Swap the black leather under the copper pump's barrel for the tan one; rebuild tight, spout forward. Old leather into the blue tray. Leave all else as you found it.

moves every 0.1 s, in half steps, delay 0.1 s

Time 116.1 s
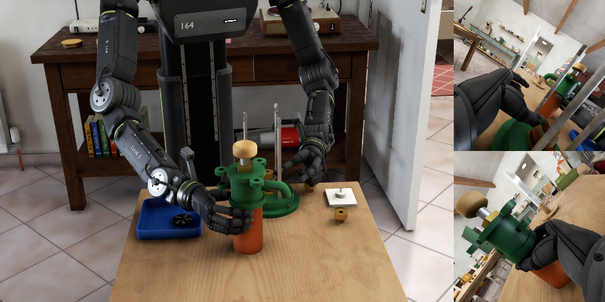C525 R506639482599500486486500401049t513509606i517571607m503571605r490572602l477573592e430615571 L529642517425516436439520576045t512499604i512421605m505463562r491466556l482467550e560628634

L443512443t502505500
L491502459t503510499
L539494495t503512499
L578486539t502508499
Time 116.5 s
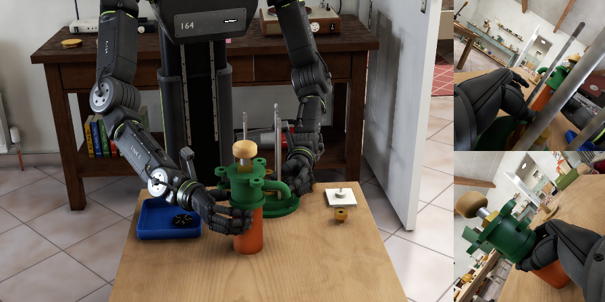C525 R505639482599500486486500401049t513509606i517571607m503571605r490572602l477573592e430615571 L522644508424516437440520577042t512496605i512421605m505463562r491466556l482467550e554627625

L575486558t500501500
L549490548t499498500
hold
hold
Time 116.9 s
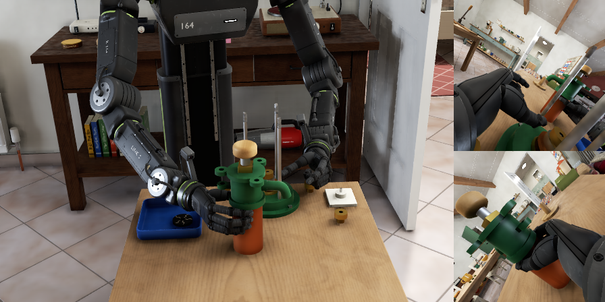C525 R506639482599500486486500401049t512509606i517571607m503571605r490572602l477573592e430615571 L533642515425516436439520577047t513501604i512421605m505463562r491466556l482467550e564626633

hold
hold
R496478501 L513498517505500496500
R496458501 L526496530510502490500
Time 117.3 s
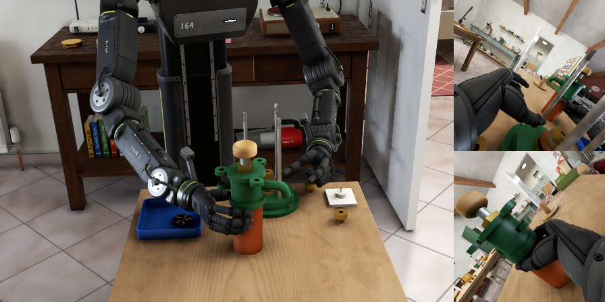C525 R506639482599500486486500401049t512509606i517571607m503571605r489572602l477573592e430615571 L534642516425517436439520577046t513501604i512421605m505463562r491466556l482467550e565626633

R496430501 L529492538519502483500
R500404503t506541489m501485497 L524488534526504475500t500499500i501501500
R500384507496500498500t510541489r501493500 L519486528532506470500e571456503
R500370507 L518490517534508469500t500497500i500503500e578442480
